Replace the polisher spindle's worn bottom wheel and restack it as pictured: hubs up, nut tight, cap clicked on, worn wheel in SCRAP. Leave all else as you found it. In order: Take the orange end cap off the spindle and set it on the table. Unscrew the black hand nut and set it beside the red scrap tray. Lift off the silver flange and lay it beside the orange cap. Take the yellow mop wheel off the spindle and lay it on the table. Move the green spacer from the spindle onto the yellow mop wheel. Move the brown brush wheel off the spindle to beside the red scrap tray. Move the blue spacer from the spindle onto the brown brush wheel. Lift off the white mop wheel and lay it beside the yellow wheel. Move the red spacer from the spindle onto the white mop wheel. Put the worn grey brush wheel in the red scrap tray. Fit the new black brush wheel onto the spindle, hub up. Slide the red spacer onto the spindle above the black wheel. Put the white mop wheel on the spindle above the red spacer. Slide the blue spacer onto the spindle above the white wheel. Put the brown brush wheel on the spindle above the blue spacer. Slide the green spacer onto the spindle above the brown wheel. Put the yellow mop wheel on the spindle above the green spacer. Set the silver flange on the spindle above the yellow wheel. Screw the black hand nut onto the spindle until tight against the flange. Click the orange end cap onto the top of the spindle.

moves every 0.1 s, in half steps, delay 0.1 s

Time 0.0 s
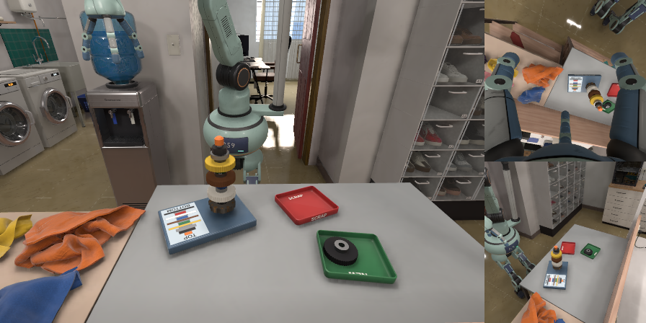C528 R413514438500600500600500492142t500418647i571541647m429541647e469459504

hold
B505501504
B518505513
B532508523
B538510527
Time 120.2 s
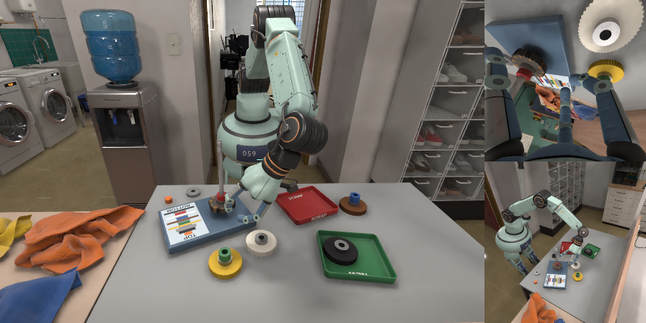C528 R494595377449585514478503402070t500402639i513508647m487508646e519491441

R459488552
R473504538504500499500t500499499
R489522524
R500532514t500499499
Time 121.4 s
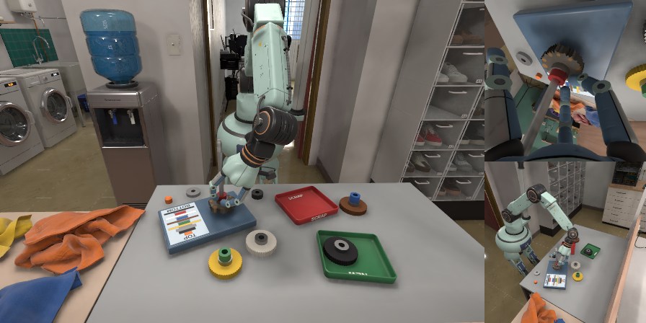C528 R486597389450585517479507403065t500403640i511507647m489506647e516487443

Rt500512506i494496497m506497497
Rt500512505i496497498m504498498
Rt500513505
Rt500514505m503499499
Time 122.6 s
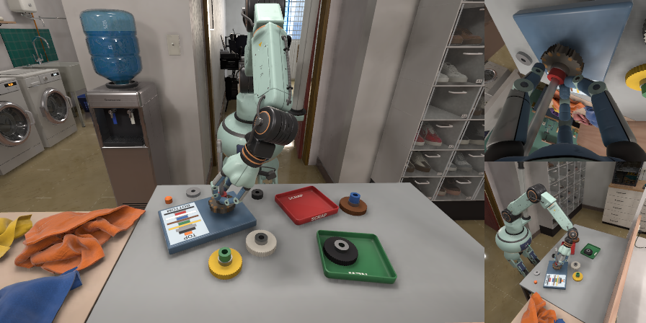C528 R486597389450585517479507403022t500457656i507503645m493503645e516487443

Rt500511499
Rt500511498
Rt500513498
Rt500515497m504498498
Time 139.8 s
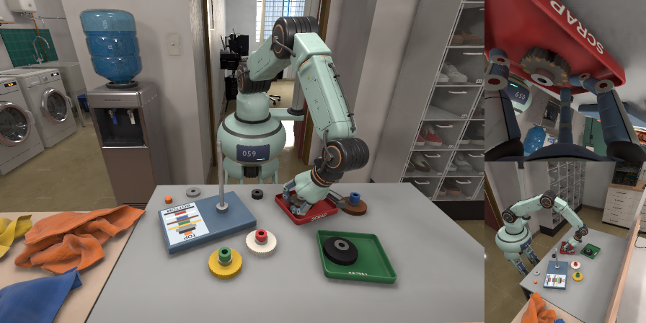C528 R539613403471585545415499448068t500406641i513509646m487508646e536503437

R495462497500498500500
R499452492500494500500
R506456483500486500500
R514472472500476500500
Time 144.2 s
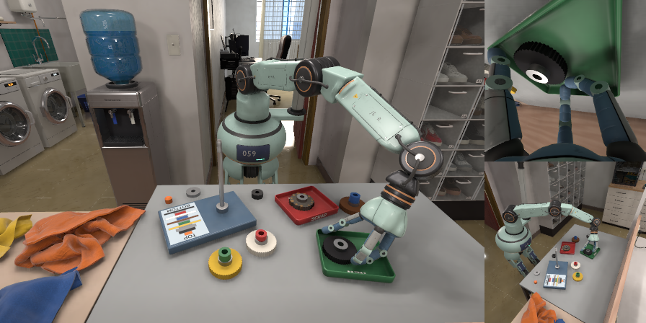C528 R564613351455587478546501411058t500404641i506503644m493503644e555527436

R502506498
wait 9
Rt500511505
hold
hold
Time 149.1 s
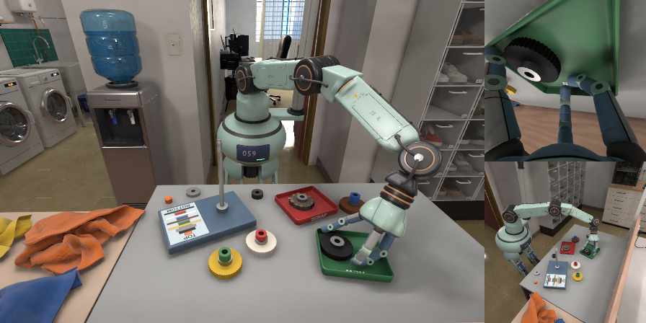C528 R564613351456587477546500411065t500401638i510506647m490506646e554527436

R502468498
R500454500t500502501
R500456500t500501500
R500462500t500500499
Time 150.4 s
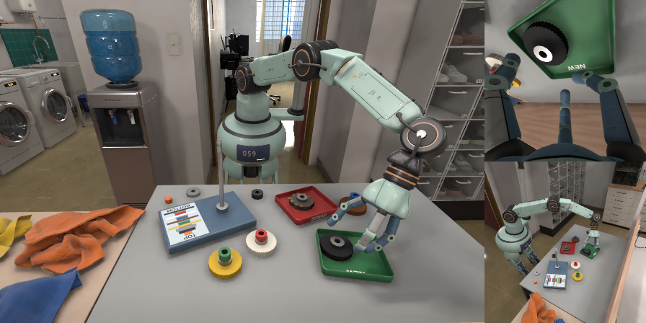C528 R564602351460589479547500412069t500425647i523513647m477513647e552516438

R481504521518498469500t500520500
R481504521518498467500t500518500
R483504521518498469500t500513500
R483504521516498471500t500512500
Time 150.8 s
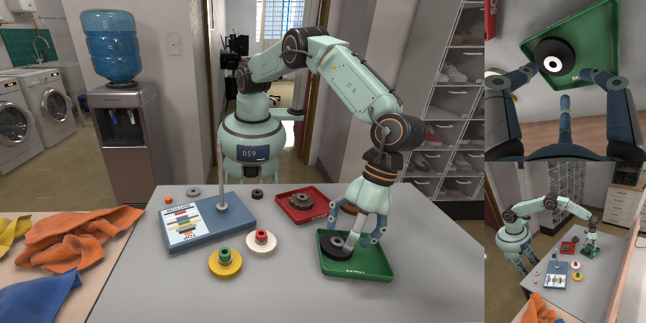C528 R561603356481598490548500412063t500449647i530517647m471517647e543508437

R488504516513500476500t500512500
R491504509510500482500t500502499i497498499m503498499
R495502505t500506498i490494497m510494497
Rt500503499i497499499m503499499
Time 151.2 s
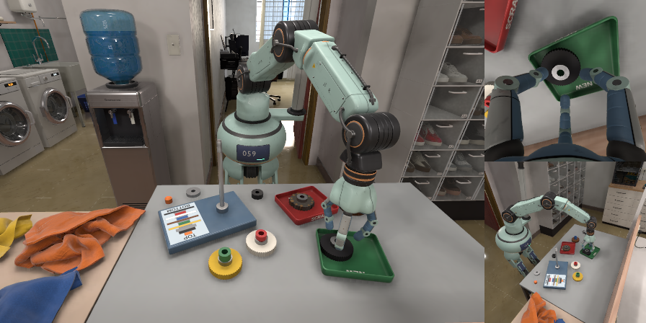C528 R558604360500600500549500413053t500461646i528516646m472516646e536505436

Rt500510499i493496498m507496498
Rt500502501i506504502m494504502
R498504500t500503501i502501502m498501502
R497514508t500499501i500500501m499500501
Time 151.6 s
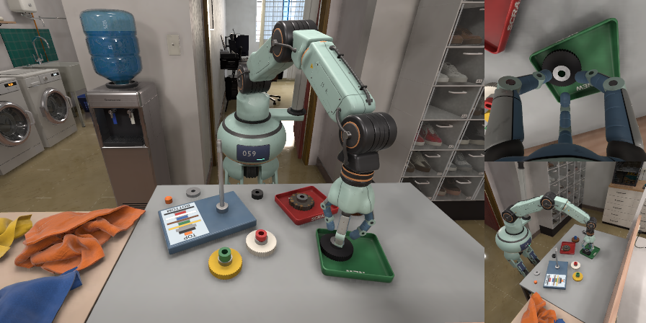C528 R558604360500600500549500413041t500468646i523513645m477513645e536505436

R496524515t500506498i490495497m509495497
R497526508t500503500i496498499m504498499
R496526503t500501501i503502501m498501501
R498518500t500499501m495503502
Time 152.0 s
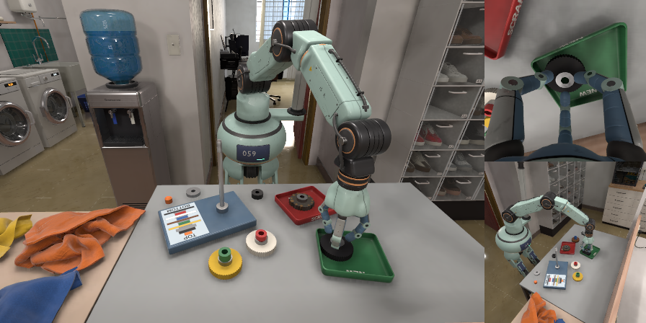C528 R558609362500600500549500413035t500471646i520512645m479512645e536506436

Ri504502501
hold
hold
Rt500505500i496497500m504498500
hold
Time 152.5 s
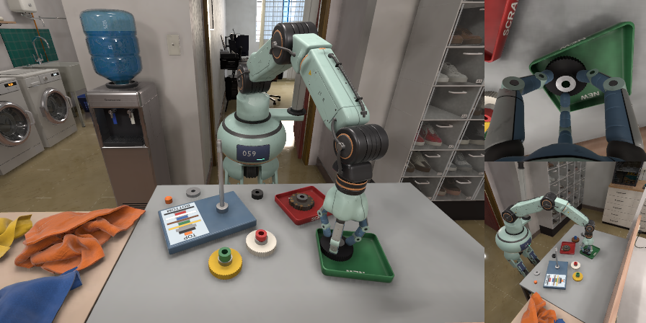C528 R557610362500600500549500413042t500471647i525515647m475515647e536506436

Rt500505500i496497500m504497500
Rt500505500i495498500m504497500
Rt500505500i496498500m504497500
Rt500505500i495498500m505498500
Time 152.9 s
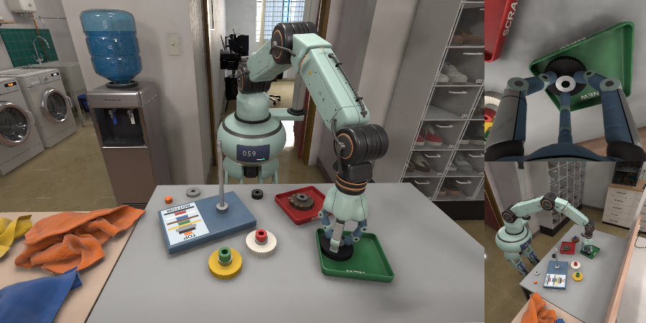C528 R557610362500600500549500413031t500477647i521512647m479512647e536506436

Rt500503499i495497498m505498498
Rt500511495i485491492m515492492
Rt500518490i476486485m524486485
Rt500521489i474485483m526485483
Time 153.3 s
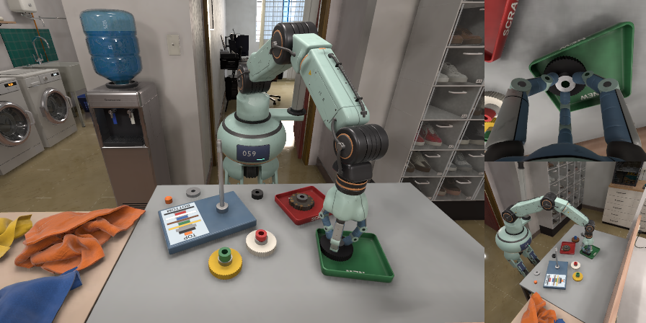C528 R557611362500600500549500413025t500480646i518510646m482510646e536506436

R500496500
R502480498
R502462498t500519490
R495448495
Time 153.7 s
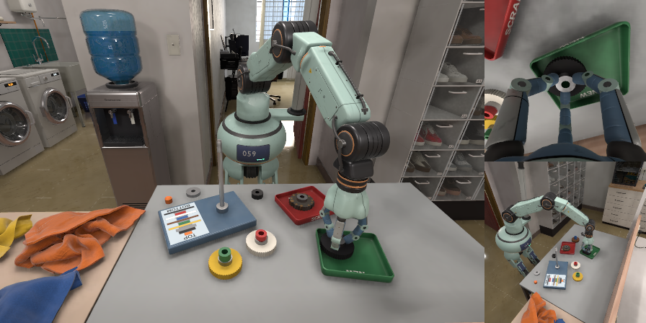C528 R557608362500600500549500413025t500480646i518511646m482510646e536505436

R484442488
R460458477500498500500
R437482466
R419500455500498500500
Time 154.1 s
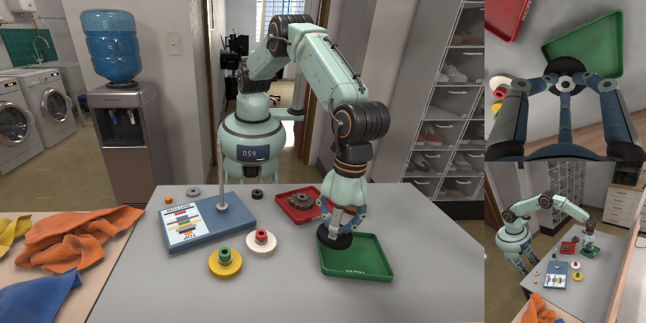C528 R552598358500600500550500413025t500480646i518511646m482510646e533502437

R408512450500498500500
R410522452500498500500
R423528458500498500500
R447540471
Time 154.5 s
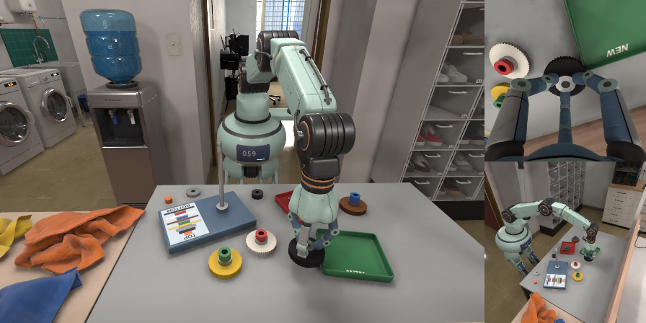C528 R533601348500600500551500414025t500480646i518511646m482510646e524511432

R471548484
R489542493
R495528497
R500514500
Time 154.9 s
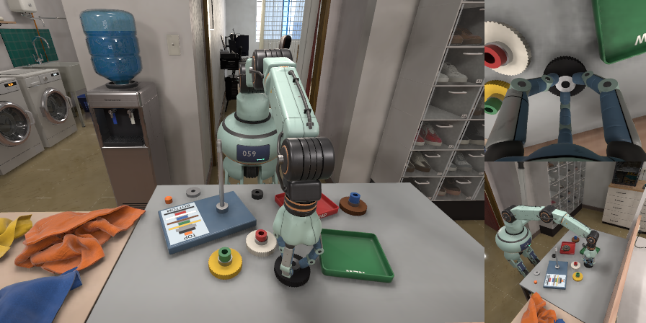C528 R527610345500600500551500414025t500480646i518511646m482510646e521521428

hold
hold
R500498500
Rt500515493i481488489m519488490
Rt500505498i493496497m507496497
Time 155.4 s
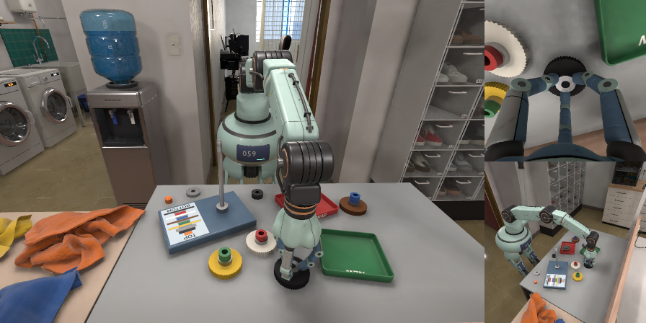C528 R527611345500600500551500414025t500480646i518511646m482510646e521522428

R500498500t500499500i501500500m499500500
Rt500497500i503502500m498502500
R500494500t500495500i504502500m496502500
R500480500t500485500i512507500m488507500
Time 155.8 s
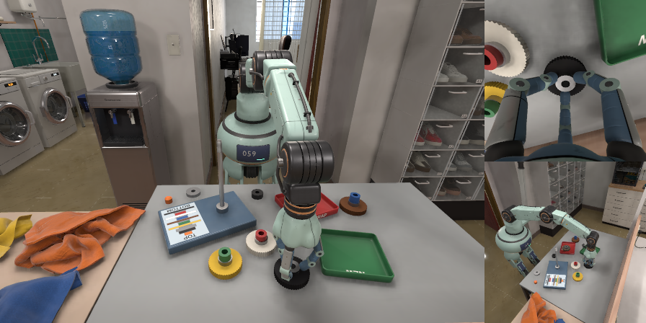C528 R527611345500600500551500414032t500477646i521512646m479512646e521522428

R500468500t500487500m489506500
R500464500t500492500i507504500
R500468500500498500500m497502500
R500480502
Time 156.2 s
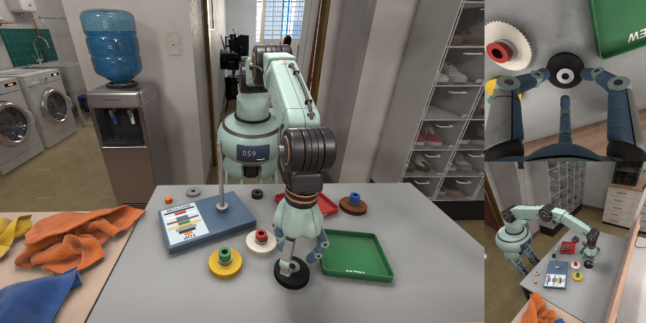C528 R527605345500600500551500414055t500464646i531518647m469518647e521519429

R500494500500500500500
R500500500
hold
Rt500489500i492496500m508495500
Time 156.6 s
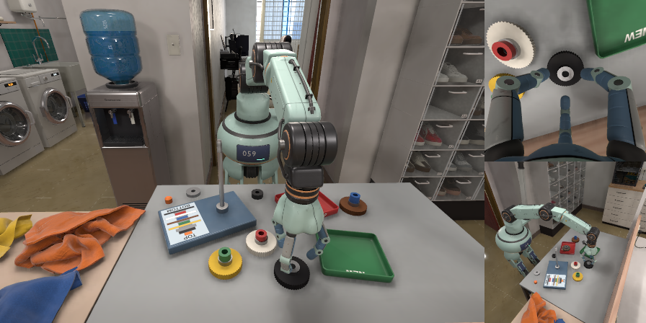C528 R527603345500600500552500414056t500464647i531518647m469518647e521517429

Rt500481501i495497502m505497502
Rt500481500i495497502m506497502
Rt500485500i495497502m506497502
Rt500489500i494496501m506496501
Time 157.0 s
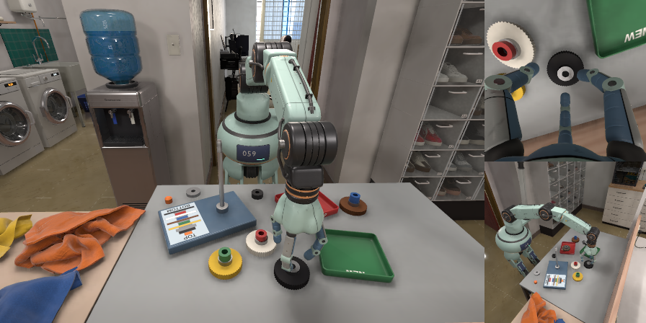C528 R527603345500600500552500414060t500445647i525515648m475515648e521517429

Rt500492500i493496500m507495500
Rt500493500i491495498m509495498
Rt500494500i491495498m509495498
Rt500494500i492495498m508496498
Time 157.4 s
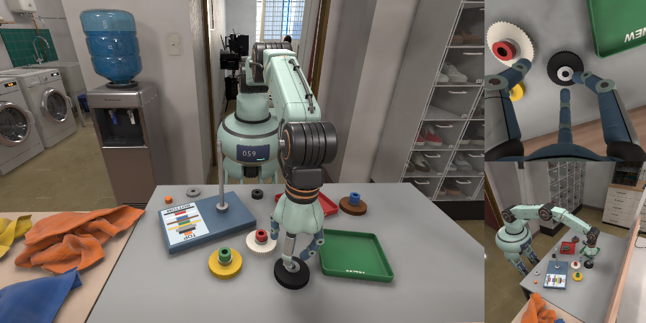C528 R527603345500600500552500414053t500434647i517510648m484509648e521517429

Rt500495500
Rt500495500
Rt500495500
Rt500494500
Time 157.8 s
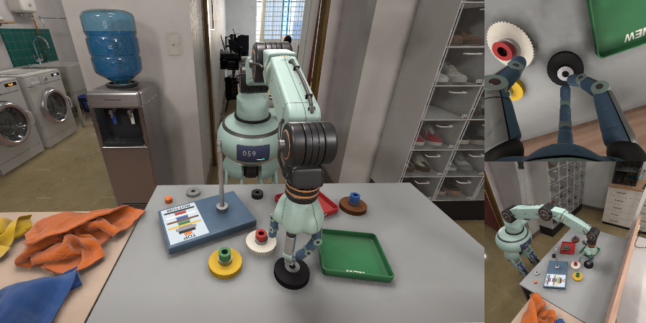C528 R527603345500600500552500414049t500426647i510506647m490506647e521517429

Rt500494499
R503502495497502506500t500494499
R507504491492504515500t500493498
R512506486489504522500t500494498
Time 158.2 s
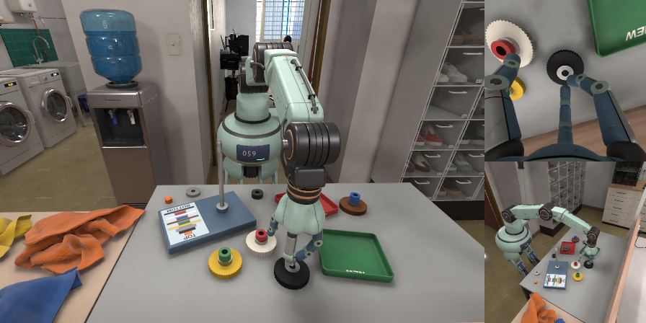C528 R527603344495600497550501414054t500418646i510506647m490506647e523517429

R516506482486506528500t500494498
R515508480482506531500t500494498
R517506477482506531500t500495498
R517506479482506531500t500494498
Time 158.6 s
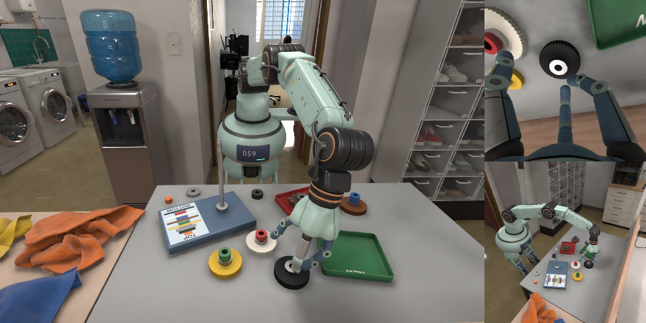C528 R530605340476596488547501412059t500411644i510506647m490506647e529519430

R517508479484506530500t500494497
R512506484487506524500t500497498
R507506489490504518500
hold
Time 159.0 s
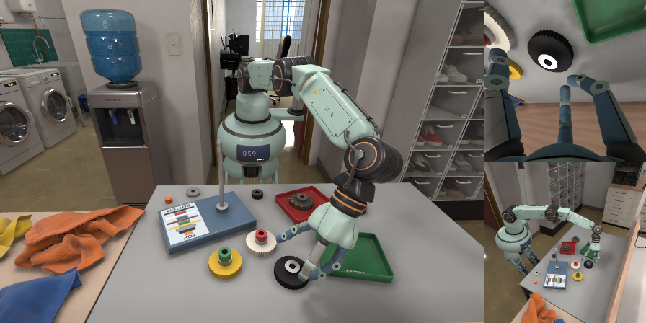C528 R532606336456587479543500410063t500405641i510506647m490506647e538528430

R502500498t500499500
hold
hold
R500520500t500501500
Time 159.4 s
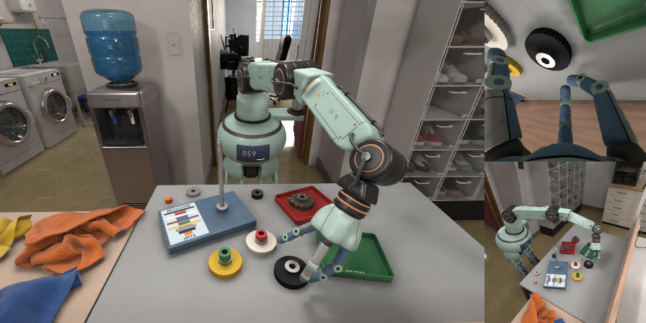C528 R532606336455587479543500410063t500404641i510506647m490506647e538529430

R500536502t500502500
R500542502t500501500
R499536504t500499500
R498522502
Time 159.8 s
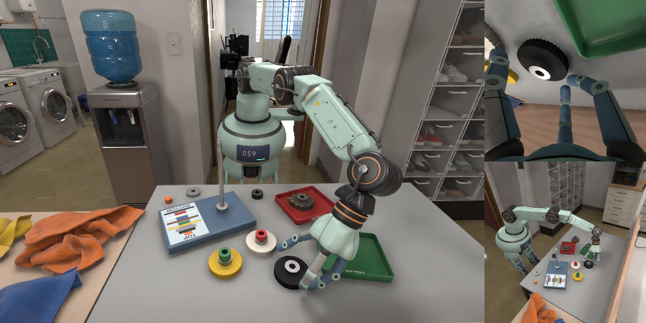C528 R533613336455587479543500410062t500406641i510506647m490506647e538532429

hold
Rt500501500
Rt500502500i501501500
Rt500503501m509494495
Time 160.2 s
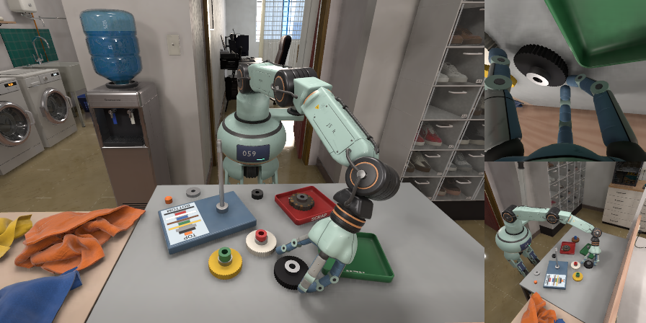C528 R532614336455587479543500410062t500406641i510505646m490506647e538533429

Rt500508503i491495495m510494494
Rt500510504i489494494m509495494
Rt500510503m506497495
Rt500512503m505498496
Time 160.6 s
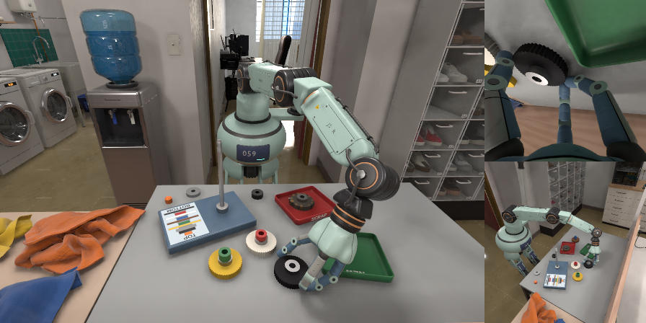C528 R532614336455587479543500410050t500413644i507503645m495501643e538533429

Rt500515504m505498497
Rt500520505
Rt500524506i493495495
Rt500524505m509494494
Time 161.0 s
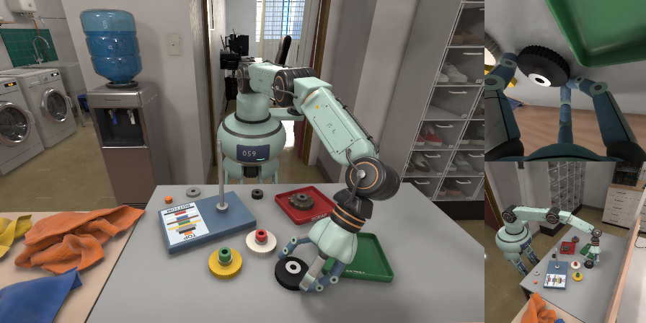C528 R532614336455587479543500410049t500419645i506506645m495505644e538533429

Rt500524505i491490493m509492494
Rt500524504i491488493
Rt500524504m505491496
R500502500i492488494
R500498500i493487494
